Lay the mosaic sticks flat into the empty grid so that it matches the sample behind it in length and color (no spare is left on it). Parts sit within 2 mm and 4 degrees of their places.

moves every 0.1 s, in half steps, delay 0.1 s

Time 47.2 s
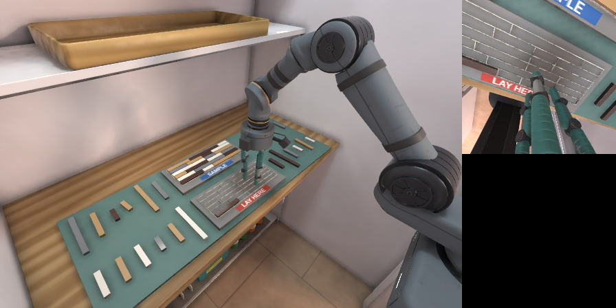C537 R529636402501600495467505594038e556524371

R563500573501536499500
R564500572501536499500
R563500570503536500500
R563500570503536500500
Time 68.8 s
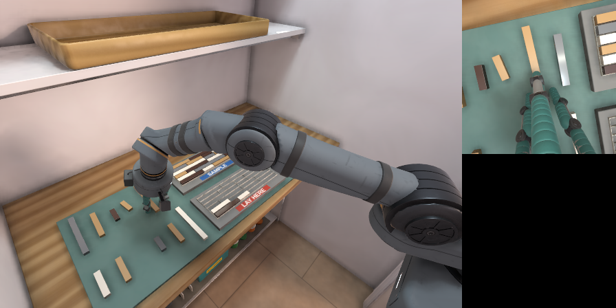C537 R445645377475593526528482594038e516558339

hold
R501502499500500500500
hold
hold
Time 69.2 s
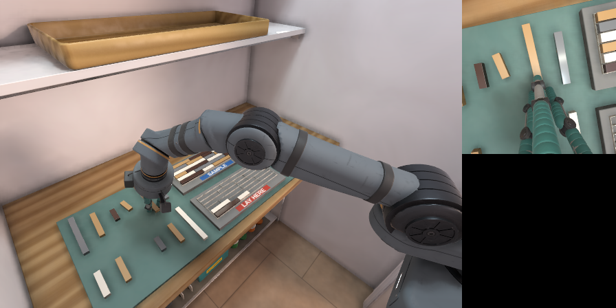C537 R446646376475593526528482594020e516557338

hold
hold
hold
R501496484500508500500
R500494465500516500500
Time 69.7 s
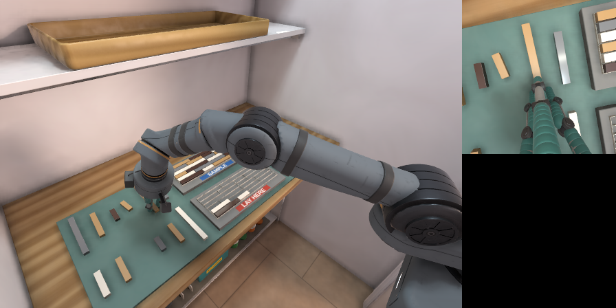C537 R446646376475593526529482594019e516557338

R500494445500522500500
R500498434501526499500
R501500429501528499500
R499500428501528501500
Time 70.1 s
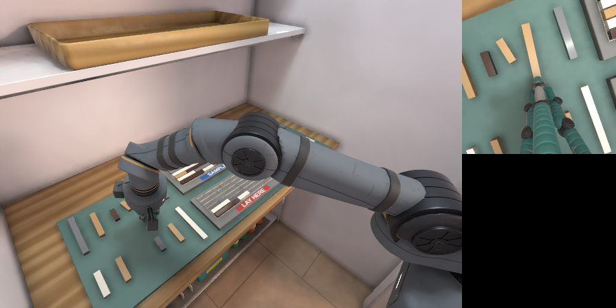C537 R446645363480593529545482587019e514555329

R499498428501524501500
R502500428501516499500
R514500430501500499500e501472449
R528500436500486500500e510444454
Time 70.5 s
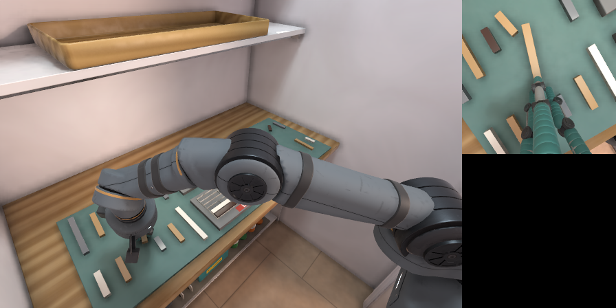C537 R446645347484593533557481580019e511555317

R536498435499480499500
R535498437499478499500
R532500445499476499500
R534502455499474499500
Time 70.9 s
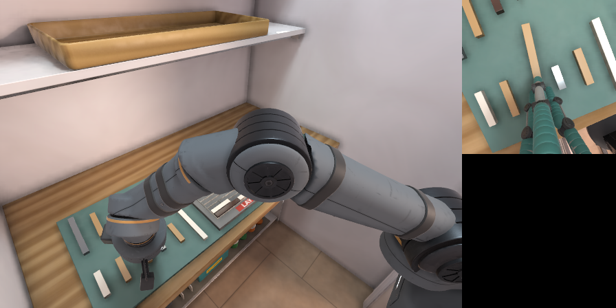C537 R453645333479593530544482588019e515542307

R530502465499474499500
R522502477499480499517
R508502491501490499500
R500500503
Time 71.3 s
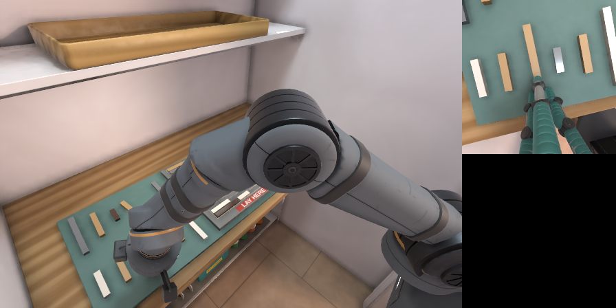C537 R459645327474593526529482594023e519535304

R499500504499500499500
R500498503
R500488500
R499478499
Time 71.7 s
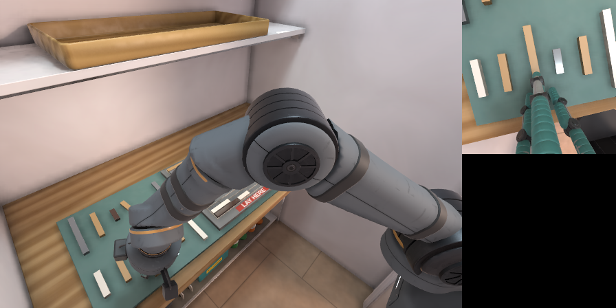C537 R458645327475593525528482594036e519535305

R499474504497506497500
R496478507494512495500
R493486510488520492503
R493494513484524488500
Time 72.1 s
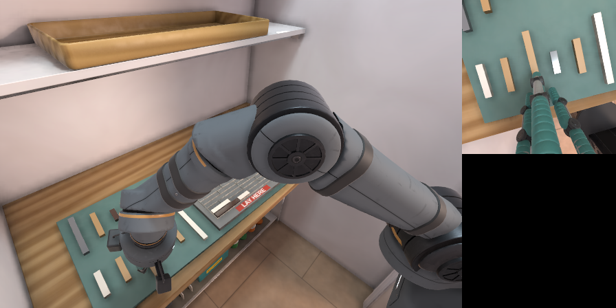C537 R458640328479595524534484593036e520533306

R490496513483526489500
R490498513481528491500
R492500514480528492500
R490502513481526493500
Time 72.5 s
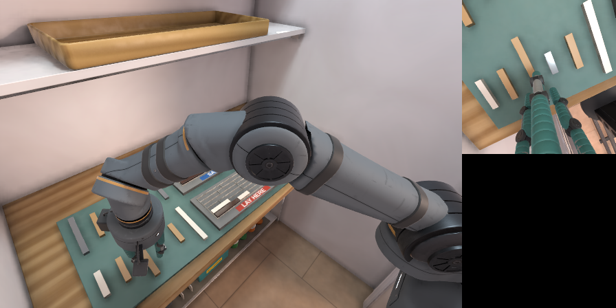C537 R456639331491599514552493585039e516541312

R489502514481526493500
R490502513480526495500
R493502510486520498500
R495502506490514499500
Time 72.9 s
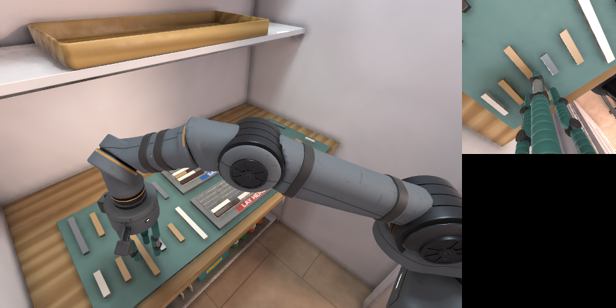C537 R454639334497600501567501574039e513553321

hold
hold
R499500501
hold
hold
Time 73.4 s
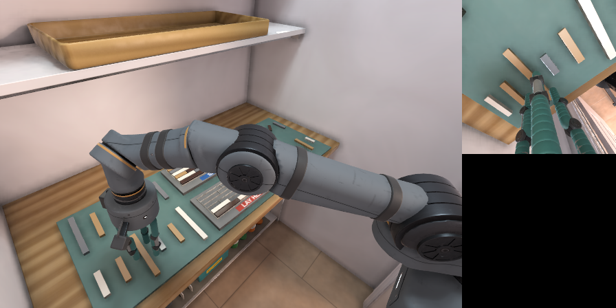C537 R453639334498600498570503571039e512557323

R501518501500504500500
R503536500500508500500
R500534500
R499518501499502501480
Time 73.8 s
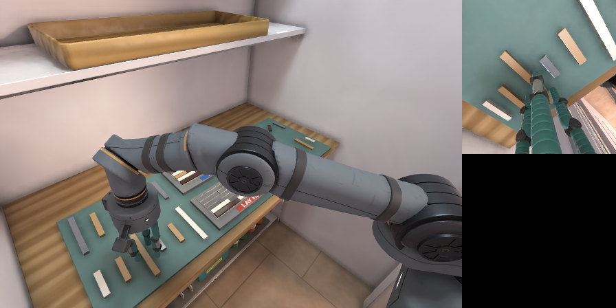C537 R454643335498600498572503569039e512558323

R499506501
R499500499
hold
hold
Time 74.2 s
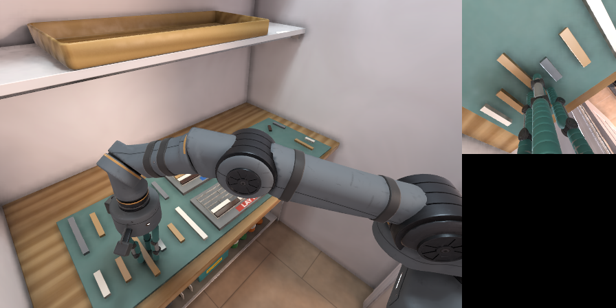C537 R453645335497600497573504568025e512559324

hold
hold
hold
R501492501
R504480504500498500500
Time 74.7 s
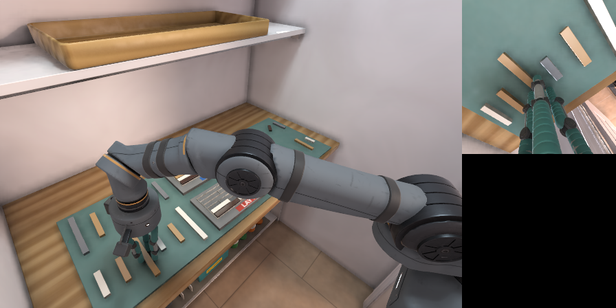C537 R453646334497600497573504568024e512559324

R516462515500492500500
R529452527500484500500
R549460544497474500500
R564476555496466502500
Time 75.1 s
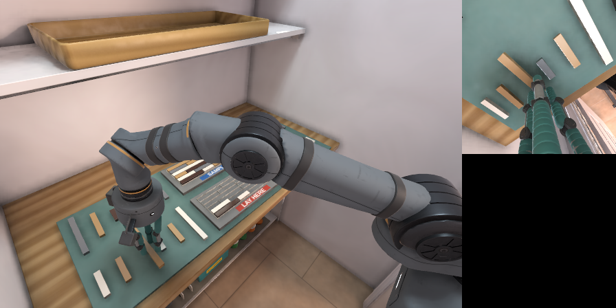C537 R457638338497600497568504573024e514550325

R570488560496462502500
R572492560496462499500
R572496560496464499500
R572498560496464499500
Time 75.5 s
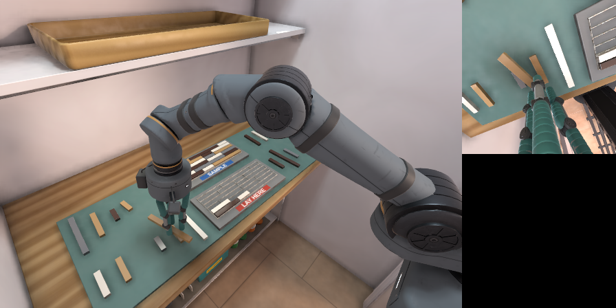C537 R471635350496600494546507589024e523536335

R572498560496462499500
R570500560496462499500
R568500559496462499500
R570500560496462499500
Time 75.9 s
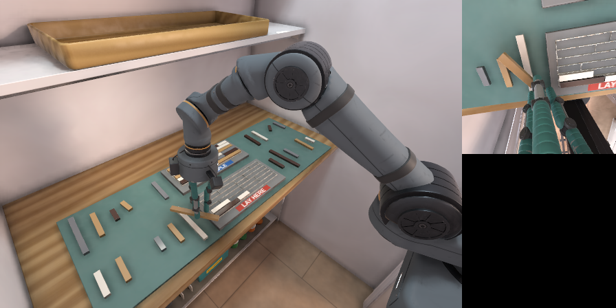C537 R487634364498600490519510598024e532531346

R571500562499462499500
R571500562499464499500
R570500560496464499500
R570500560494462497500
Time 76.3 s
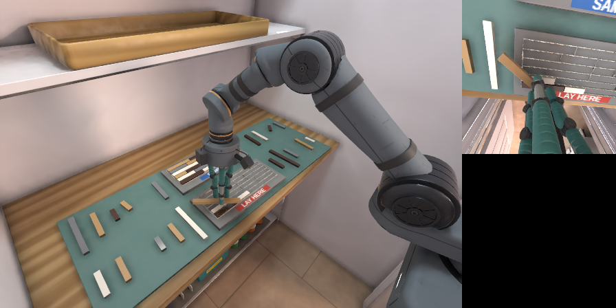C537 R503635378502599489490512599024e540528357

R571502562497462497500
R571502562499462499500
R570502560499462499500
R570502560497462497500
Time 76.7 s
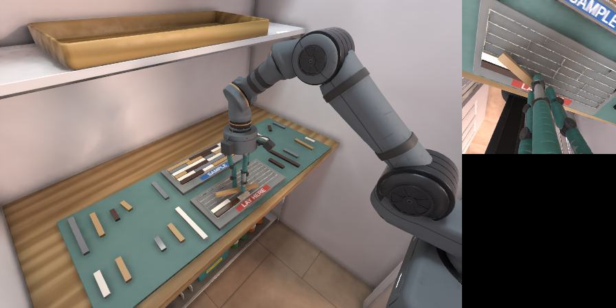C537 R518635391507599487462515591024e548528367

R570504560497464497500
R568508559497464497500
R555512547498472496500
R535514530500482497500
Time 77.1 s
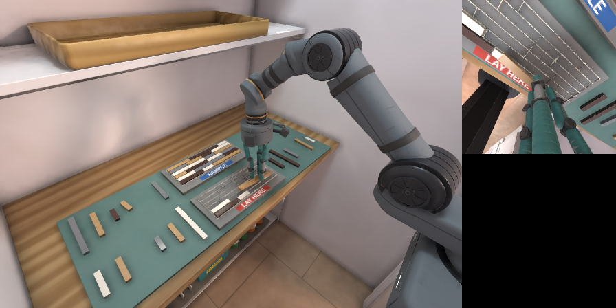C537 R534636404512598487438518577024e555530377

R515510514501490499500
R504504504
hold
hold
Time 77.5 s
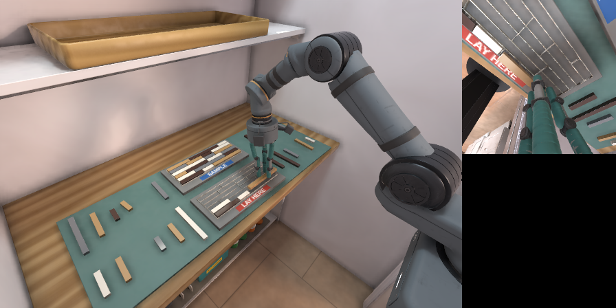C537 R539638409514598488432518571024e557532379

R503506497
R504512496499502501500
R504514496
R504512496
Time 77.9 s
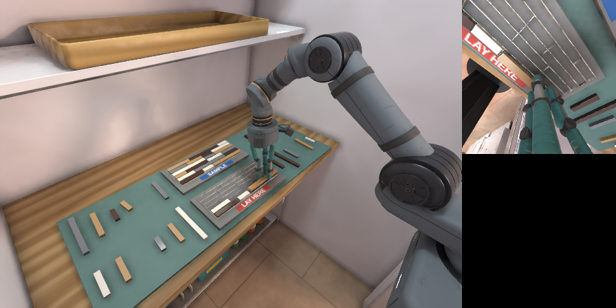C537 R539640408514598488432518571024e557532380

R498508493
R493502493
R494502497499500501500
R496502502497500503500
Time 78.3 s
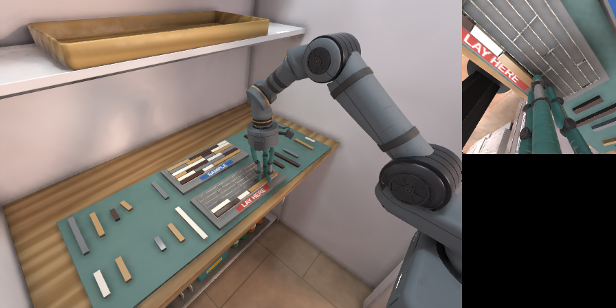C537 R539641407514598488432518571024e556532380

R494502503
R493500504500500503500
R497500500507500507500
R501500499513500512500e509468479
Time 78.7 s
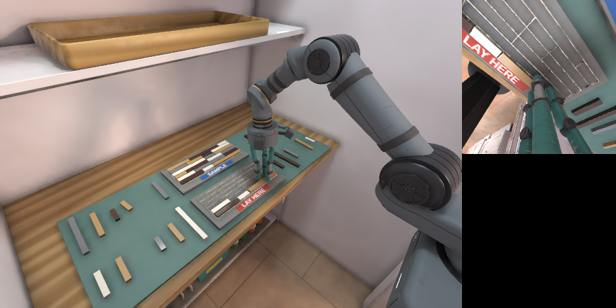C537 R539642408512598487432517571024e557533381

hold
R499500499501500501500
hold
hold
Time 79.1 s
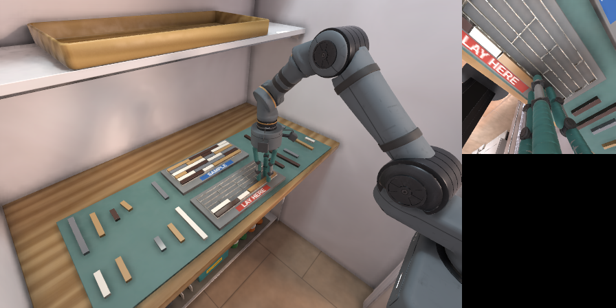C537 R539642407507599492431510572024e558529378

R500498500500500500511
hold
hold
R500500500
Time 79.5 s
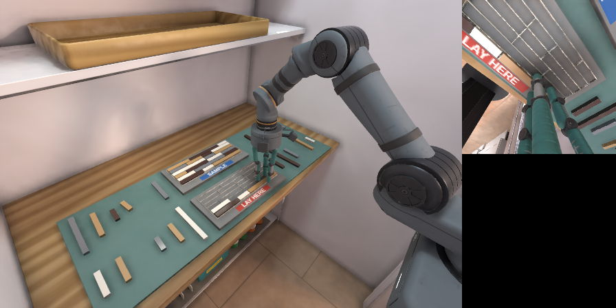C537 R539642407507599492431510572032e558529378

hold
R500492500
R500484500
R501486501
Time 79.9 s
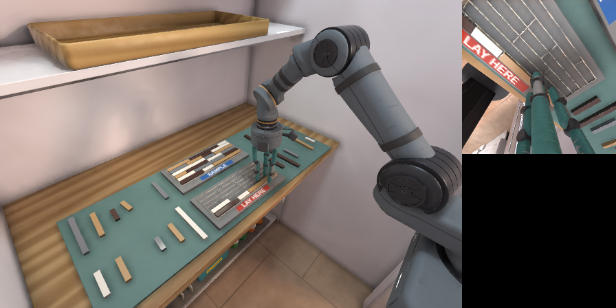C537 R539641407507599492431510572035e558528377

hold
hold
hold
R488490492499508499506
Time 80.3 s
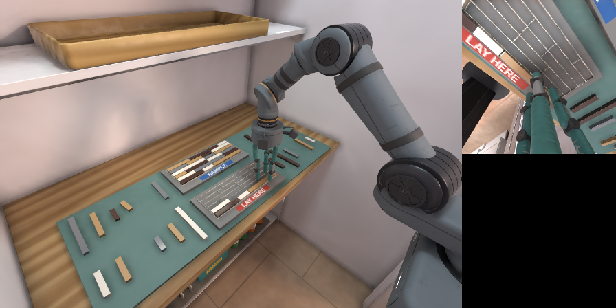C537 R539639408507599492431510572035e559527377

R474482484497518497500
R458484474496526496500
R448492468491534495500
R444496463491536495500
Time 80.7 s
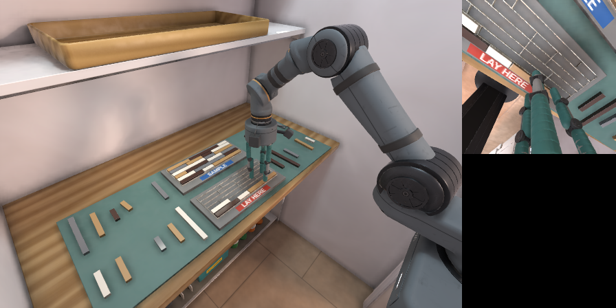C537 R532636403508599488443514581041e556528375

R445498465491536495500
R447498463491536497500
R445500465491538497500
R442500465491538497500
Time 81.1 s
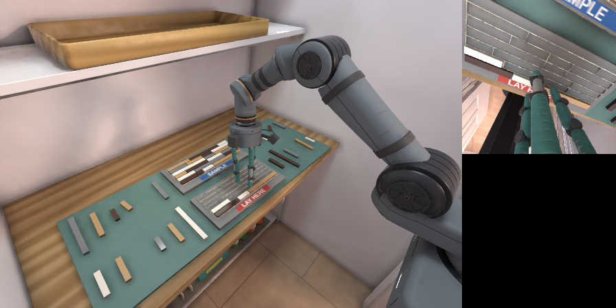C537 R520636395507598480469521593041e549533373

R442500465490536499500
R445500465490536502500
R445498465490538502500
R445498465492538500500
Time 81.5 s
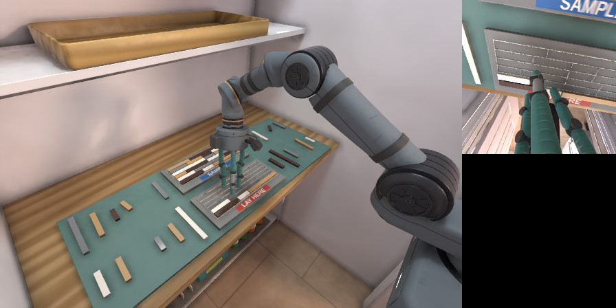C537 R507636387501596471497529596041e544537372

R442500465490538502500
R441500466490536502500
R444500469492536503500
R444500466492536506500
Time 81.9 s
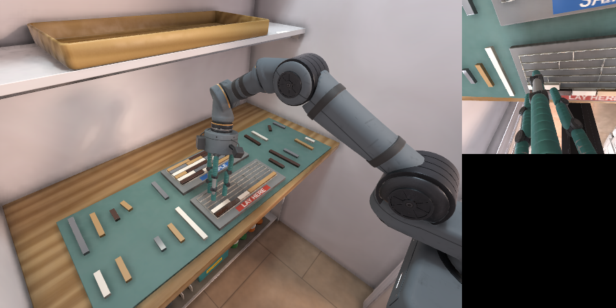C537 R495635380492593466524535590041e540541369

R445500465492538506500
R444498466492538506500
R442498468492538506500
R442498468492538506500
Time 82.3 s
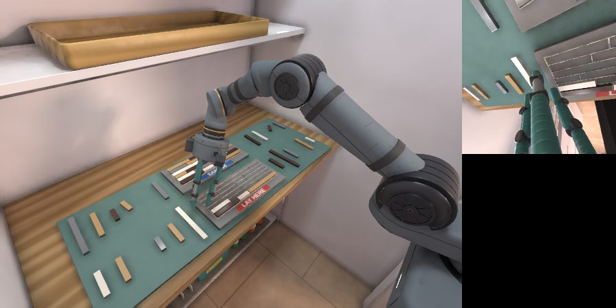C537 R482635372478591464547542577041e537540365

R441498466493536507500
R442500468493536507500
R442500468493538507500
R444498469496538507500
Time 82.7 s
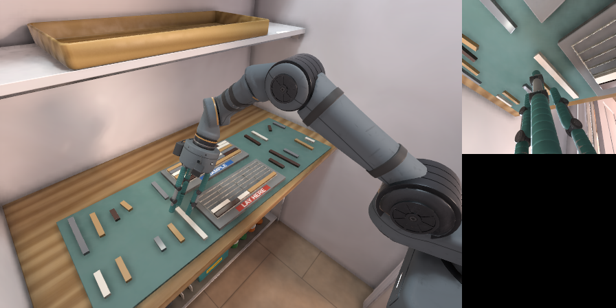C537 R469635365464587467565549558041e534539359

R442498468496536507500
R442498468496536510500
R442500468496538510500
R444500469497538509500
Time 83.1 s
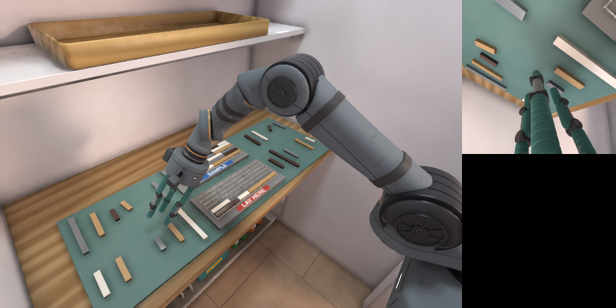C537 R457635358450583476575556536041e531537350

R442498468499538510500
R442498468499536510500
R444498469499536510500e480510431
R443498471502538510500e479516420
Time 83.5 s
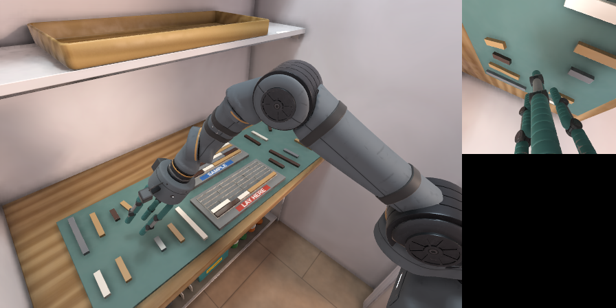C537 R444635351440579489578561512041e526536338

R442498468502538510500
R442500468502538510500
R443500471505538510500
R441500469505538510500
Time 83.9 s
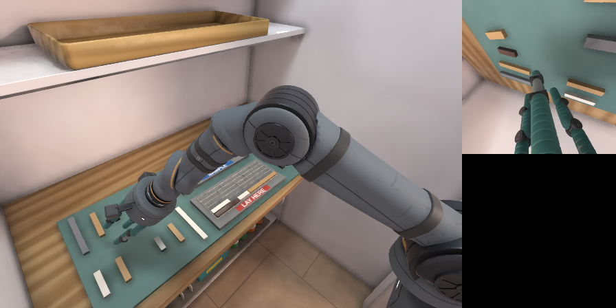C537 R432635344434575508574567490041e522541322

R442500468505538510500
R443502471506538511500
R445506470507536510500
R455510474506528508500
